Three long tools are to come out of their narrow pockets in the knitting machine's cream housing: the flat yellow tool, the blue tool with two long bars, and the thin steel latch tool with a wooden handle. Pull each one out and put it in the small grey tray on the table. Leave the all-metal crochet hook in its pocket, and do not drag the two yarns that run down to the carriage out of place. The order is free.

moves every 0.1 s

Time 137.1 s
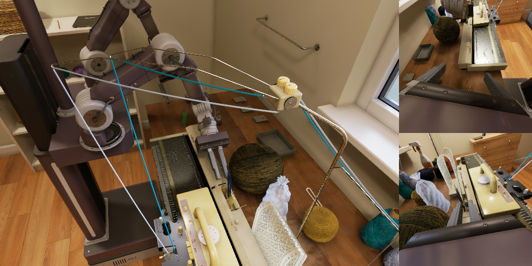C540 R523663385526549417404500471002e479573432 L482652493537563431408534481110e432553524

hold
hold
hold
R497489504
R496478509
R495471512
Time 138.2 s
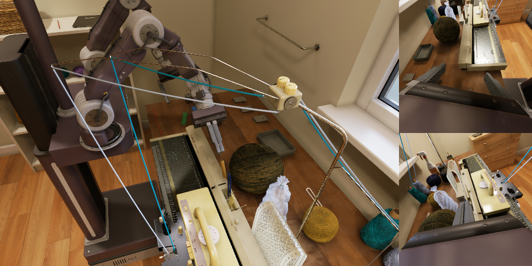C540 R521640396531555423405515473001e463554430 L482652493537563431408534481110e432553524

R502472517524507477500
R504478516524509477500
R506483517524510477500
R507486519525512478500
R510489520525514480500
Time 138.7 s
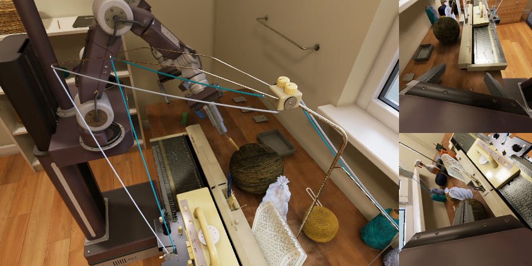C540 R523630405546567442418557501001e446543422 L482652493537563431408534481110e432553524

R513492521525515481500
R516496523524517482500
R520500525524519484500
R525508527524521486500
R528514528523522487500
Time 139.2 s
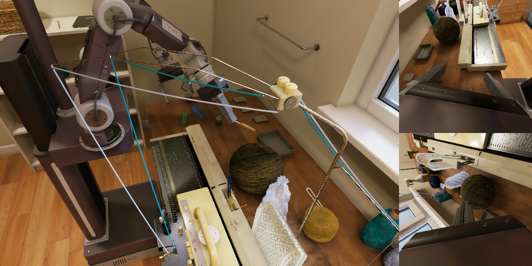C540 R534628419553574459453567558001e449544423 L482652493537563431408534481110e432553524

R531521530522524488500
R532526531521525488500
R533530531521525488500
R532532531522524487500
R531530530522524487500
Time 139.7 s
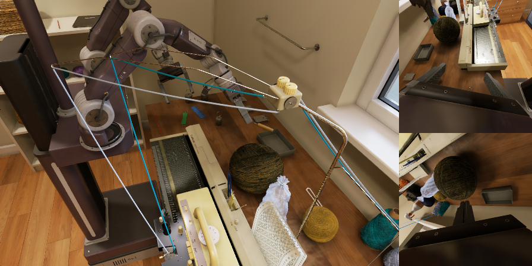C540 R552643435552577464501541591001e466559434 L482652493537563431408534481110e432553524

R530527529522524486500
R530524527522523485500
R529522526523522485500
R527520524523521485500
R526519523523521486500
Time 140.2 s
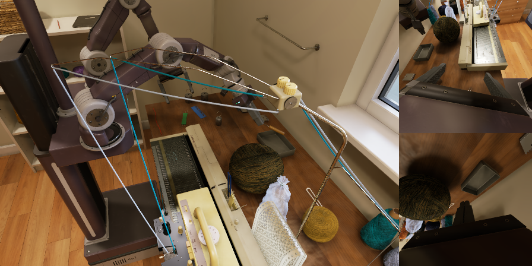C540 R568656450558576472547496588001e477577441 L482652493537563431408534481110e432553524

R525520522524521486500
R524522520524521486500
R520524517523519488500
R516526513520516490500
R512525508514511493500
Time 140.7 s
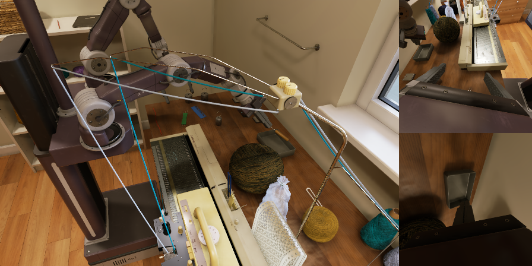C540 R580668460566573480569453554001e483596444 L482652493537563431408534481110e432553524

R507521504508507496500
R503513501504503498500
hold
hold
hold
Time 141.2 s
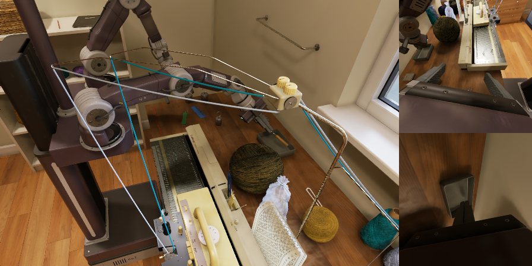C540 R582675461567572481571446546001e484603445 L482652493537563431408534481110e432553524

hold
R501507499499499500500
R502514499498498500500
R502518499498498500500
R502518499499498500500
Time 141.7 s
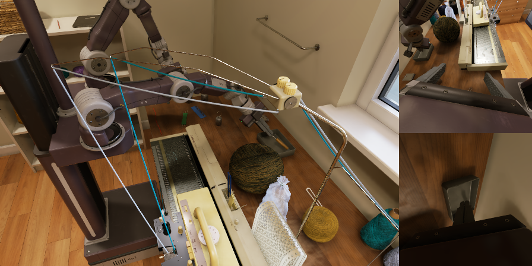C540 R583681461567572481570448549001e484610445 L482652493537563431408534481110e432553524

R501517499
R499514499
R499507499
hold
hold
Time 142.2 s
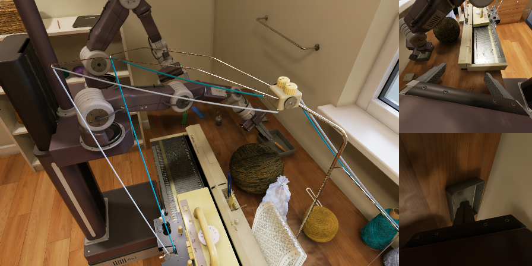C540 R583686461567571481569448549001e483619444 L482652493537563431408534481110e432553524

hold
hold
hold
hold
hold
R498499499500500500516
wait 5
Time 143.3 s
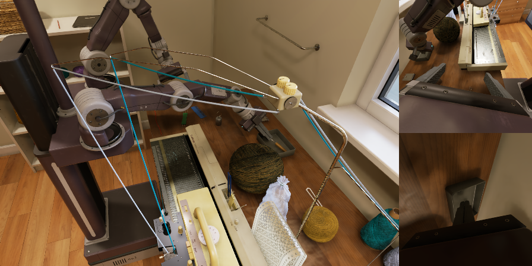C540 R583686461567572481569448549001e484619444 L482652493537563431408534481110e432553524

hold
hold
hold
hold
R493490499
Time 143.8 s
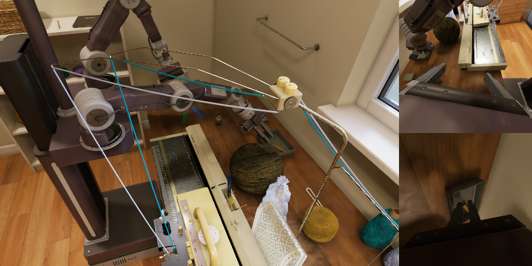C540 R583686461567572481569448549017e484619444 L482652493537563431408534481110e432553524

R487482499
R481476497497498501500
R477472492491494502500
R479472485484489505500
R484477479477484508500
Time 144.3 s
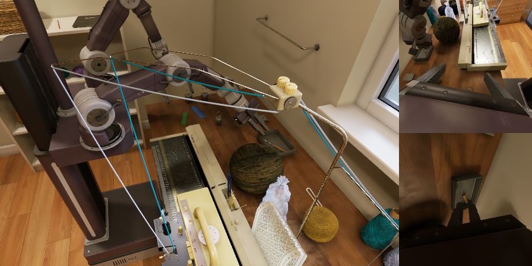C540 R574674458567571479565456562017e481592445 L482652493537563431408534481110e432553524

R489481475473482510500
R491482474472481510500
R491482474472482511500
R491481475472482512500
R491481475472482512500
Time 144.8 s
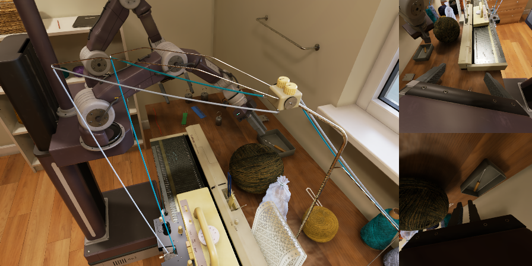C540 R570664446563570466541507591017e479582442 L482652493537563431408534481110e432553524

R490480474472482513500
R490479473473483514500
R489478473473484515500
R487478473474483516500
R485479473475483518500
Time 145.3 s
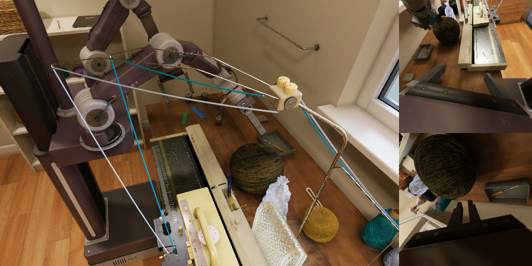C540 R564653432559565452502558582017e476574439 L482652493537563431408534481110e432553524

R484482473476484519500
R482486473476484520500
R479490473477483521500
R477494472479483522500
R476498472481484524500
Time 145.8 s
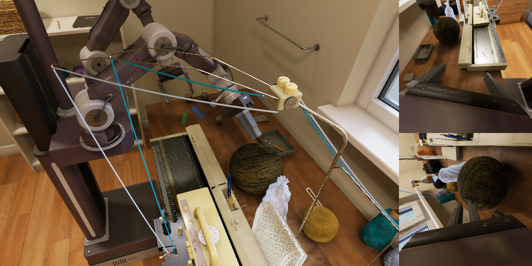C540 R554646417551564443454577545017e472565434 L482652493537563431408534481110e432553524

R475502472481484525500
R474504472482484526500
R473506472483485526500
R472507472484485527500
R472508472485485528500
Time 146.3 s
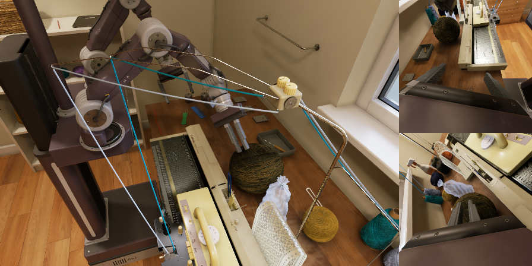C540 R540649402538566435414552502017e471561430 L482652493537563431408534481110e432553524

R472509472486485528500
R472509471487486527500
R476510472489488524500
R482511473491490520500
R490513476494494513500
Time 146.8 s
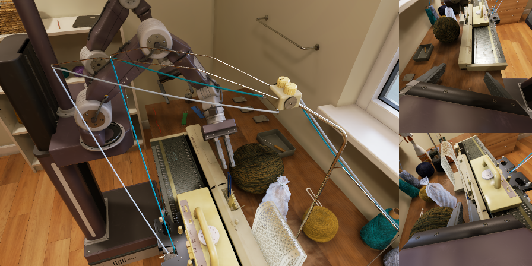C540 R527655388524565428404505472017e472561425 L482652493537563431408534481110e432553524

R499515478498498506500
R504516480
R505515483
R503511488500500499500
hold
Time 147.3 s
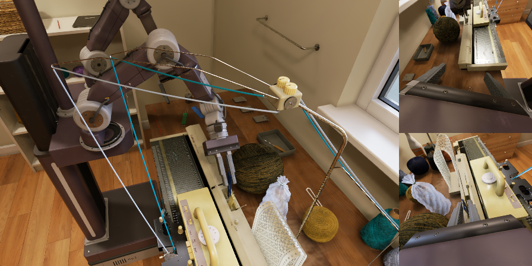C540 R529663378522565428404500471017e478566421 L482652493537563431408534481110e432553524

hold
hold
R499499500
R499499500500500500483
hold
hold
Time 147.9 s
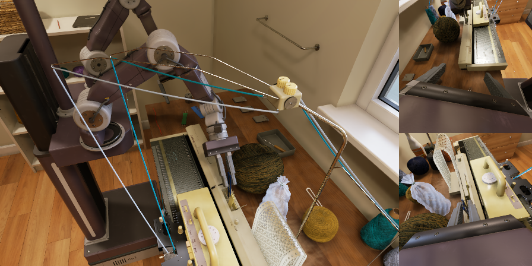C540 R529663378522565428404500471006e478566420 L482652493537563431408534481110e432553524

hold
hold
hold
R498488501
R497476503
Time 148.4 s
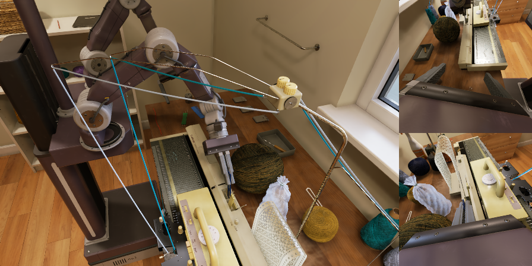C540 R528660378522565428404500471003e477565420 L482652493537563431408534481110e432553524

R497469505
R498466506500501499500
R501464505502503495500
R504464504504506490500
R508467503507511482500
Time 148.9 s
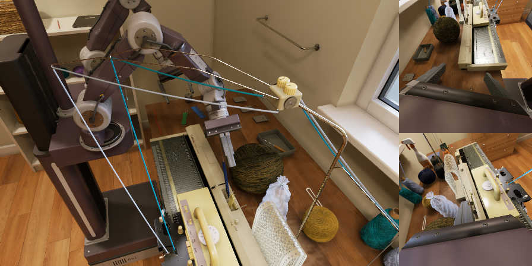C540 R529642381525566429403512477000e467555420 L482652493537563431408534481110e432553524

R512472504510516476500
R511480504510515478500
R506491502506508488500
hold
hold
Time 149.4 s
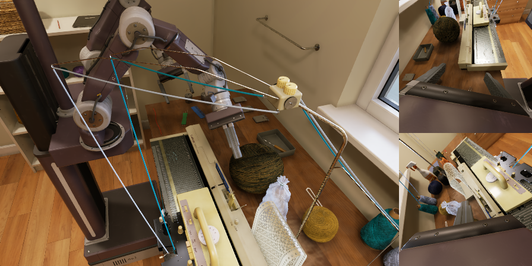C540 R533635382530567432407537496000e463551418 L482652493537563431408534481110e432553524

R499499500500500500500
R499503503502497500522
R498509508504493501500
R495517516506487502500
R491526525508482505500
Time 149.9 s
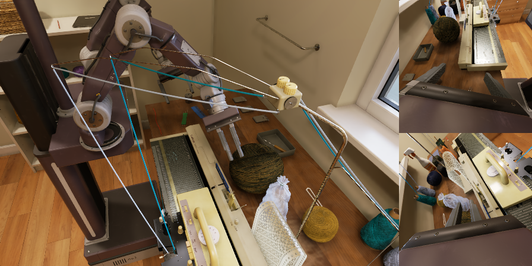C540 R532641387537572441408536485022e461550418 L482652493537563431408534481110e432553524

R484533533508480509500
R477537539506481512500
R477538534501488515500
R482536522492498517500
R488531511488504516500
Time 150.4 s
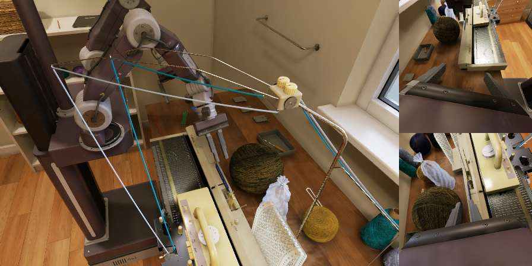C540 R523660403528580447406511467022e465554424 L482652493537563431408534481110e432553524

R491525502490505512500
R495520494494503507500
R500517489
R502515487
R503514488
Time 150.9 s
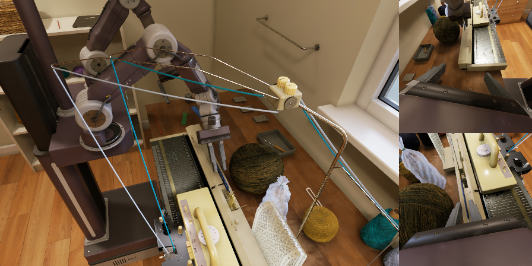C540 R522671399518578440404500471022e475565428 L482652493537563431408534481110e432553524

R502511491
R501505496
R500500499
hold
hold
R499499500500500500478
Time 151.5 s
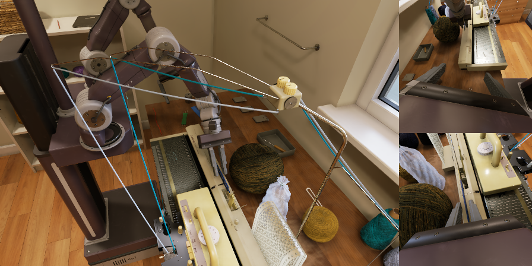C540 R523673397519578440404500470022e476567427 L482652493537563431408534481110e432553524

hold
hold
hold
hold
hold
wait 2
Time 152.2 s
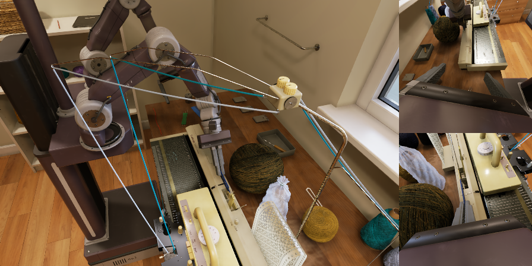C540 R523673397518578440404500470003e476567427 L482652493537563431408534481110e432553524

R499488502
R498477505501501499500
R497472515503503496500
R497473526506506491500
R499476542512511486500
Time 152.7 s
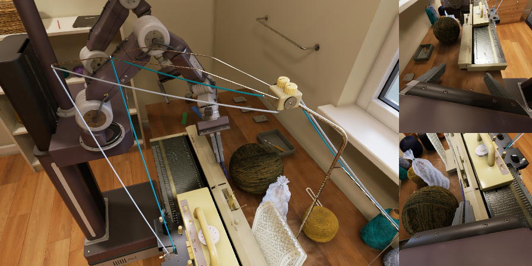C540 R522661406523580444403511477003e469559428 L482652493537563431408534481110e432553524

R501480555517515483500
R504483563520515482500
R507485565521513484500
R513487564520508488500
R520490563518503491500
